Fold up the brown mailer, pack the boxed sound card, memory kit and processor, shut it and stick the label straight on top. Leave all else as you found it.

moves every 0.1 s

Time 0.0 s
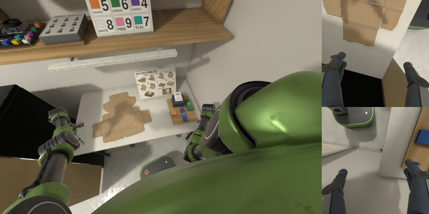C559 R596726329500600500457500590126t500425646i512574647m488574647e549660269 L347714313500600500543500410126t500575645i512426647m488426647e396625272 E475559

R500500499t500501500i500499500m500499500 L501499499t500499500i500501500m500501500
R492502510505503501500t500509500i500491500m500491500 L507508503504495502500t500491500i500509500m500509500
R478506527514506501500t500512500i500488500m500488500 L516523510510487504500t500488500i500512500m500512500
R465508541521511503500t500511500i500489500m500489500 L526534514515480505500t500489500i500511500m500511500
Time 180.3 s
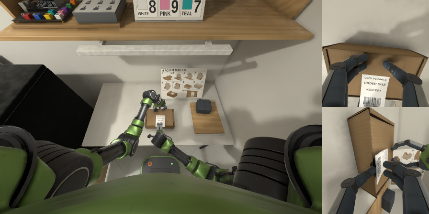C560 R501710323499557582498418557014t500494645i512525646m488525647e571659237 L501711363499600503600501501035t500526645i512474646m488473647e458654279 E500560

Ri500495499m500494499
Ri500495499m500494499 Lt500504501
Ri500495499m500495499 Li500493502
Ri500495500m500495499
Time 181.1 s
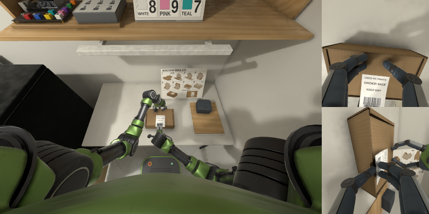C560 R501710323499557582498418557003t500494645i512515645m488514645e571659237 L501711363499600503600500501035t500526645i512474647m488473647e458654279 E500560

Ri500495499m500495499 Lt500506501
Ri500495499m500495499 Lm500501500
Ri500495499m500495499
Ri500495499m500495499 Lt500506501
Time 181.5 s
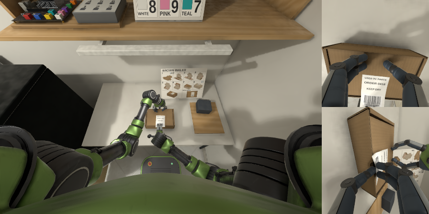C560 R501710323499557582497418557000t500493646i512509644m488508644e571659237 L501711363500600503600500501036t500527645i512474647m488474647e458654279 E500560

Ri500495498m500495498
Ri500494497m500494497
Ri500494497m500494497 Lt500507501i500492501
Ri500494497m500494497
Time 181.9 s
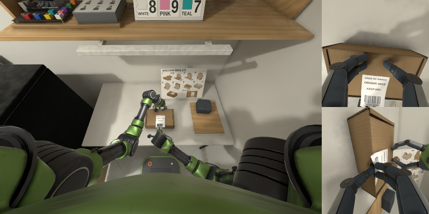C560 R501710323499557582497418557000t500491646i512506643m488506643e571659237 L501711363500600503600500501036t500527645i512474646m488474647e458654279 E500560

hold
Lt500507502i500492502m500500501
R501500500
R501499500 L499505497
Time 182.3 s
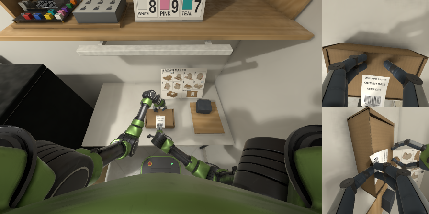C560 R501710323499557582497418557000t500491646i512505642m488504642e571659237 L501711363500600503600500501037t500527645i512473646m488474646e458654279 E500560

R501497501 L499495497
R500496504 L499486497
R500497508 L500479498i500496501
R499497511i500496499m500496499 L500479499t500497499i500504499m500500499
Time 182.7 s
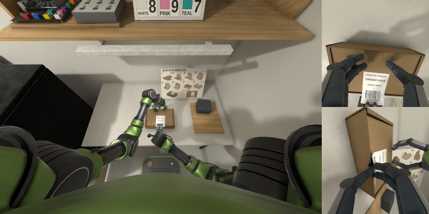C560 R501709324499558582498418557000t500491647i512505642m488504642e570659237 L501707361500600502600500501046t500534647i512466648m488474647e458654277 E500560

R499498513i500497500 L500487498t500495499i500507499
R499499514m500497500 Lt500495499i500506499
R499499515i500496500m500496500
R498499515i500496499m500496499 Li500502499
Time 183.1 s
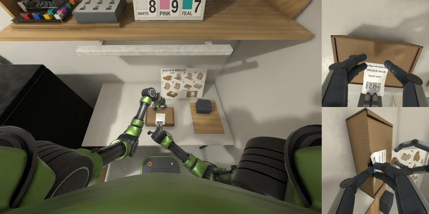C560 R500709329499557582498418557000t500490647i512504643m488503643e567659239 L501704361500600502600500501038t500529646i512472647m488474646e458654278 E500560

R499499515i500494498m500494498
R499499513
hold
hold
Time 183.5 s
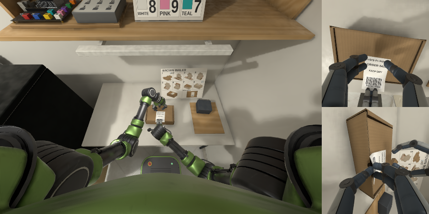C560 R500708334499557582498418557000t500489647i512503643m488502643e564660240 L501704361500600502600500501037t500528646i512474646m488474646e458654277 E500560

hold
hold
hold
hold
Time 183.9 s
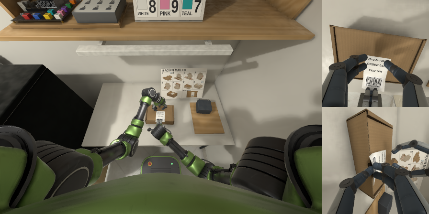C560 R500708334499557582498418557000t500489647i512503643m488502643e564660240 L501704361500600502600500501037t500528646i512474646m488474646e458654278 E500560

R499500499
hold
hold
hold
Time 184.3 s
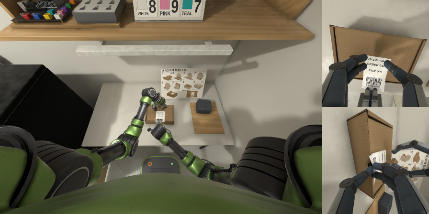C560 R500708334500557582498418557000t500489647i512502643m488501643e564660240 L501704361500600502600500501037t500528646i512474646m488474646e458654277 E500560

Rt500501500i500504500m500505501
Rt500501500i500503500
Rt500500499i500503500
Rt500499500i500504500m500505501
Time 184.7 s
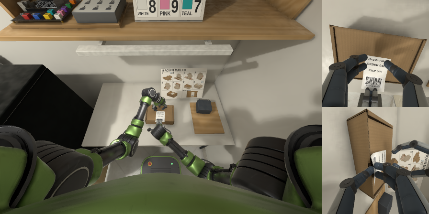C560 R500708334500557582498418557000t500489647i512505643m488506644e564660240 L501704361500600502600500501037t500528646i512474646m488474646e458654277 E500560

Ri500504501m500505502
Ri500505501m500505501
Ri500505501m500505501
Ri500505501m500505501
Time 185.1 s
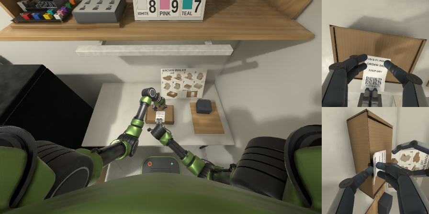C560 R500708334499557582498418557005t500488647i512510644m488511645e564660240 L501704361500600502600500501037t500528646i512474646m488474646e458654277 E500560

Ri500505501m500505501
Ri500505501m500505501
Ri500505501m500505501
Ri500505501m500505501
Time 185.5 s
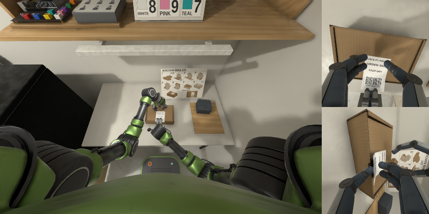C560 R500708334499557582498418557011t500488647i512516645m488517646e564660240 L501704361500600502600500501037t500528646i512474646m488474646e458654277 E500560

hold
L497499499500501499500t500495499i500504500m500504500
L485495498500501493500t500494499
L470491496501502487500t500495500i500505500m500504500
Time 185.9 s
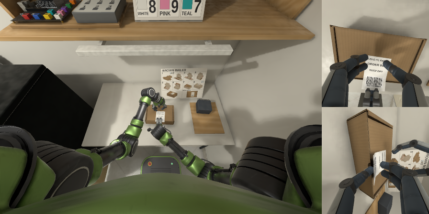C560 R500708334499557582498418557014t500488647i512519646m488520647e564660240 L499704361502600502600498500031t500525645i512476646m488476646e457654277 E500560

L459494491502503482500t500496500i500504500m500504500
L456500487502503480500t500496500i500504500m500504500
R500499498 L458510485501503481500t500496500i500504500m500504500
L464517486501503483500t500497499
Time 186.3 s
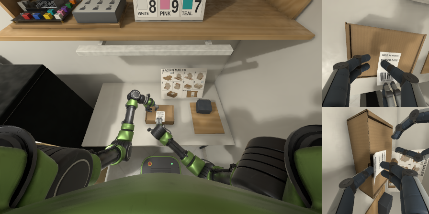C560 R500708334499557582497418557014t500488647i512519646m488520647e564660240 L485703358525597503597475496022t500520645i512481646m488481646e449657270 E500560

L476522491501502489500t500499500
L489523495t500495499i500503499m500503499
R501501501 L497516499t500501500i500499500m500499500
R501502503 Lt500496499i500504499m500504499
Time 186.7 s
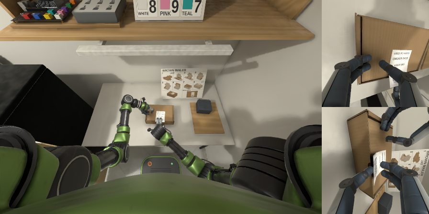C560 R500708334499557582497418557014t500488647i512519646m488520647e564660240 L479711356535594504594466495015t500517645i512484646m488484645e447657269 E500560

R501503504 Lt500502501i500499501m500499501
R500503504 Lm500498502
Li500496502m500496503
hold
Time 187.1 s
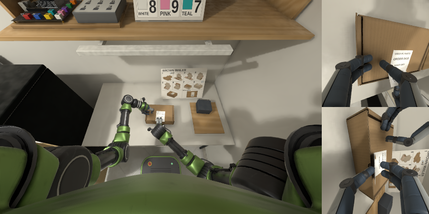C560 R500709335500557582497418557012t500490646i512519646m488520647e563660241 L479711356534594504594466494015t500518645i512485646m488486645e447657269 E500560

Rt500499501 Li500496502m500495502
Li500495502m500494502
hold
R500500501t500502499i500497500m500495499 Lm500493503
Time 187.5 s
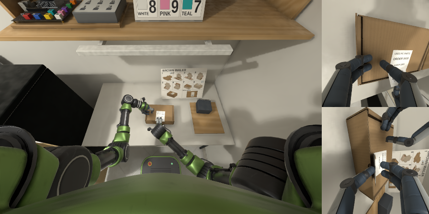C560 R500710335499557582497418557012t500491646i512519646m488520647e563660241 L479711356534594504594466495016t500518646i512485646m488485646e447657269 E500560

R500501503i500496501m500494500 L501504498i500494502
R500502504 L501505498m500492503
Ri500496500m500495500
Ri500494500m500494500 Li500493502m500491503
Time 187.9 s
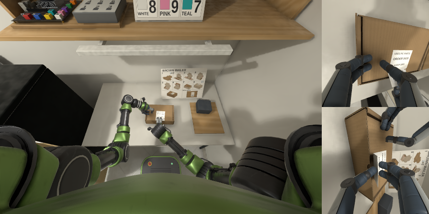C560 R500710336500557582498418557003t500495644i512515647m488514647e563660242 L479711356534594504594466494016t500518646i512485646m488485646e447657269 E500560

Rm500494500
Ri500495500m500494500 Lm500490503
Ri500494500m500494500 Li500492502
Lm500489503
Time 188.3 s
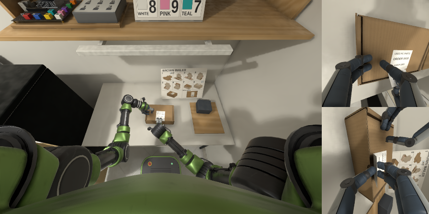C560 R500710337499557582498418557000t500493645i512510647m488508647e563660242 L479711356534594504594466494016t500518646i512485646m488485646e447657269 E500560

Rm500498499
Rt500506498i500497498m500496498 Li500491503m500488504
Rt500511495i500494496m500493496
Rt500514493i500492495m500490495 Li500491503m500488504
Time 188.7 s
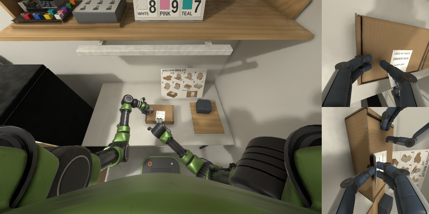C560 R500710337499557582497418557000t500493645i512508647m488506647e563660242 L479711356534594504594466494017t500518646i512484646m488485646e447657269 E500560

Ri500491496 Lm500487504
Li500491503
Li500490503m500487504
R501500500499500500500t500511495 Lm500486504
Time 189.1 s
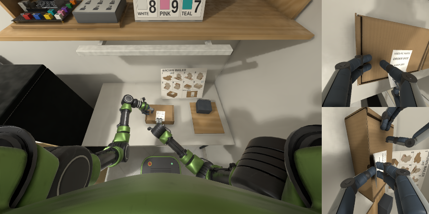C560 R500710337499557582497418557000t500495644i512508646m488506647e563660242 L479711356534594504594466494017t500518646i512484646m488485646e447657269 E500560

R501497503495502501500
R501493506491504501500
R500491508488505501500 Li500490503m500485504
R500490509487504501500
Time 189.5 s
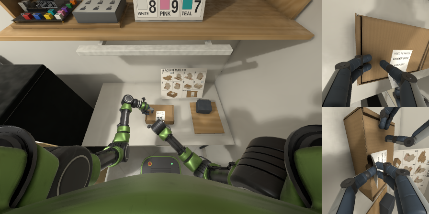C560 R500709338502564577500423564000t500495644i512507646m488506647e559660245 L479711356534594504594466494017t500518646i512484646m488484646e447657269 E500560

R500490508488503501500 Li500489503
R500489508490501501500 Lm500484504
R500488508492501501500
R501489507493500500500
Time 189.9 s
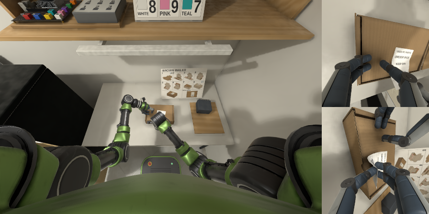C560 R500705341502574567503432574000t500495644i512507646m488506646e555660250 L479711356534594504594466495018t500518646i512483646m488484646e447657269 E500560

R500492504495500500500t500507497i500495498m500493497 Li500489503m500484504
Ri500494498
hold
Lm500483504
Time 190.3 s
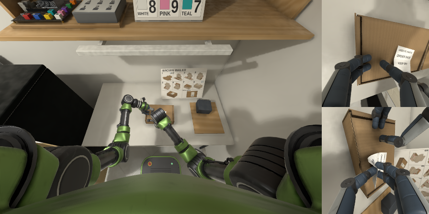C560 R500703342502577564503436577000t500495644i512508647m488506646e553660253 L479711356534594504594466495018t500518646i512483646m488484646e447657269 E500560

hold
R500499501
R500494504499500500500
R500488507497500500500 Lm500483505
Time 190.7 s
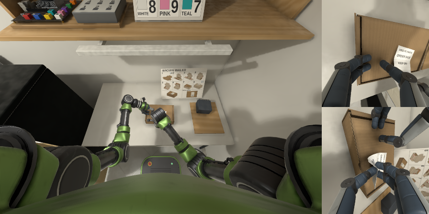C560 R500703342502577564503436577000t500495644i512508647m488506646e553660253 L479710356534594504594466495018t500518646i512483646m488483646e447657269 E500560

R500483509499500500500
R500482510502500500500
R500482510505500500500 Lm500482504
R500482509507500499500 Li500489503
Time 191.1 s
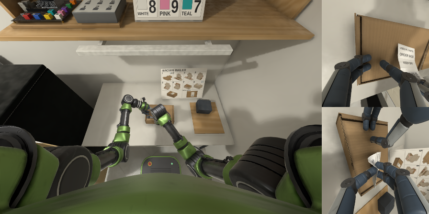C560 R500697346502576565503435576000t500495644i512508647m488506646e551659256 L479710356534594504594466495018t500518646i512483646m488484646e447657269 E500560

R500482507512500499500
R500481506516500499500
R500483507517500500500
R500484509516500500500
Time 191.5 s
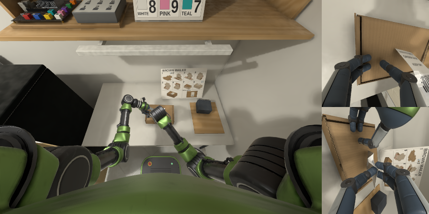C560 R500690349503565576502424565000t500495644i512508647m488506646e553660253 L479710356534594504594466495018t500518646i512482647m488483646e447657269 E500560

R500490507 Lm500481504
hold
R500498501502500500500
hold
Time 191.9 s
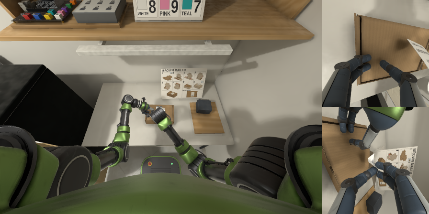C560 R500687351503558582502418558000t500495644i512508647m488506646e554660251 L479710356534594504594466495018t500518646i512482647m488483646e447657269 E500560

Rt500506497i500492496
R500501500500500499500 Li500490503
R499504505499496496500 L499505499
R498507510499491494500 L499504499
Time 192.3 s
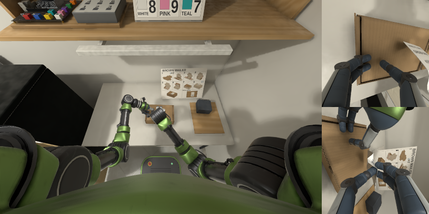C560 R500688351503557582500418557000t500495644i512507646m488506646e553660252 L479710356534594504594466495018t500518646i512482647m488483646e447657269 E500560

R497509513499488492500
R497510513499488493500
R497512510499492495500 Li500491503
R499515506 Lm500482504
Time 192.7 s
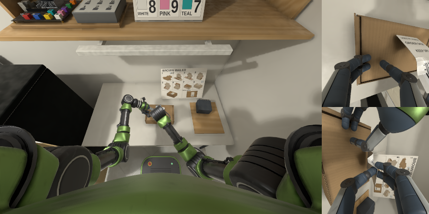C560 R499692356497559581486420558000t500495644i512507646m488506646e552659254 L479710356535594504594466495019t500518646i512482647m488482647e447657269 E500560

R499514498
R499513492
R499513488
R499514487 Li500492502
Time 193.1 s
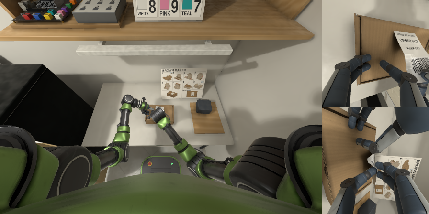C560 R499696354496559581485420558000t500495644i512507646m488506646e553660253 L479710356535594504594466495019t500518646i512482647m488482647e447657269 E500560

R499514488
R499514489 Lm500483504
R500515490
R500515491
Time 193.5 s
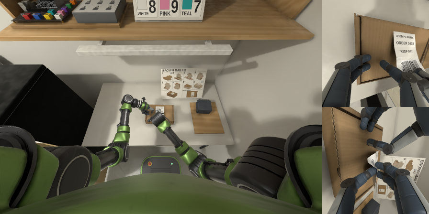C560 R499702350497559581485420558000t500495644i512507646m488506646e554660250 L479710356535594504594466495019t500518646i512482647m488482647e447657269 E500560

R499510494 Li500493502
hold
Lm500484504
hold
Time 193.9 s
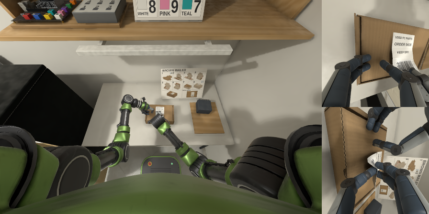C560 R499704349496559581485420558000t500495644i512507646m488506646e555660249 L479710356535594504594466495019t500518646i512482647m488482647e447657269 E500560

hold
Rt500501500i500504500m500504500
Rt500499500 Li500494501
Rt500499500i500504500m500504500
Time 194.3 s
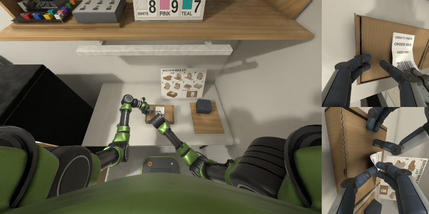C560 R499704349496559581485420558000t500495644i512510646m488508646e555660249 L479710356534594504594466495019t500518646i512482647m488482647e447657269 E500560

Rt500499500i500504499m500504499
Rt500501500i500504499m500504499 Lm500484504
Rt500501500i500505500m500505500
Ri500506501m500506501
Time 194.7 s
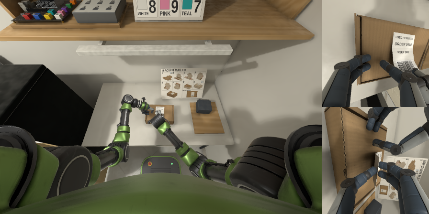C560 R499704349496559581485420558002t500495644i512515645m488513646e555660249 L479710356534594504594466495019t500518646i512482647m488483647e447657269 E500560

hold
Li500495502
hold
Li500496501
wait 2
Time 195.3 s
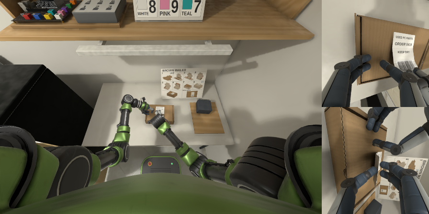C560 R499704349496559581485420558006t500495644i512519646m488517646e555660249 L479710356534594504594466495019t500518646i512482647m488483647e447657269 E500560

R500503498500506503500 Lt500508500i500487501m500474502
R500507496499511507500 Lt500509500i500484501m500472502
R500510495498513508500 Li500483501m500470502
R500511495498511507500 L499502499i500485501m500471502
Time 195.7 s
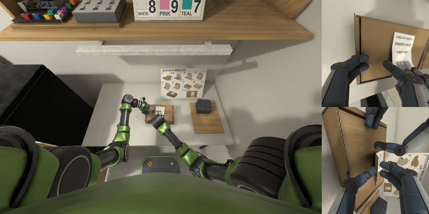C560 R499706348500559581494420559006t500495644i512519646m488517646e555660249 L479710356535594504594466495030t500525646i512477646m488478646e447657269 E500560

R499511496498506504500 L502492503500500504500i500486501
R499510497498503502500 L508481508499500508500m500474501
R499507498 L522481511499500512500i500496501
R500503498 L535486511499499515500i500506500m500492500
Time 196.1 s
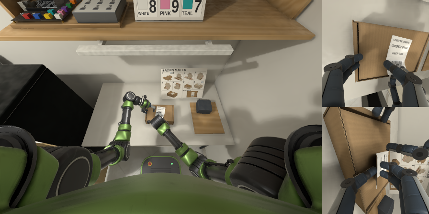C560 R499710346504562579502421562006t500495644i512519646m488517646e556660249 L483706358527596503596473495052t500527646i512464647m488453648e449656271 E500560

L544494508500499518500i500509500m500514500
L546499506500499518500i500508499m500521499
L540508502500500515500m500519499
L531516498499500511500
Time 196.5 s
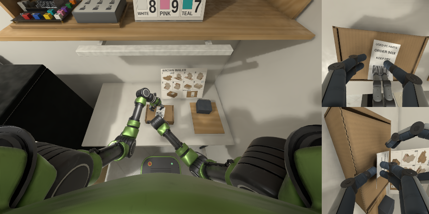C560 R499710346503562579502421562006t500495644i512519646m488517646e555660249 L497705361506600502600494496039t500527646i512472647m488469647e455654277 E500560

L518521495500500507500
L508519494i500501500
L502513495
Lm500501500
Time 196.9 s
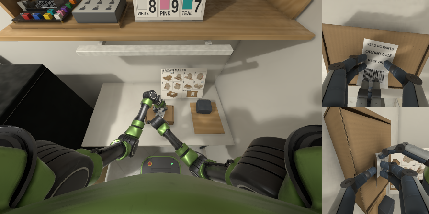C560 R499710346503562579502421562007t500494645i512519646m488517646e555660249 L501711360500600502600500496037t500527645i512473646m488473647e458654277 E500560

hold
Lt500501500
hold
Lm500502500
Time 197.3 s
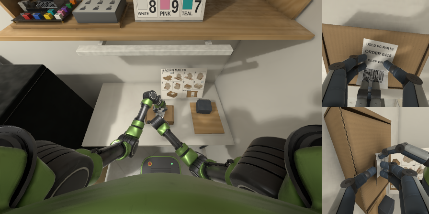C560 R499710346503562579502421562007t500494645i512519646m488517646e555660249 L502711360500600502600500496037t500527645i512473646m488473646e458654277 E500560

hold
Lt500501501
Li500500501
R501499499 Lt500502501
Lm500502500
hold
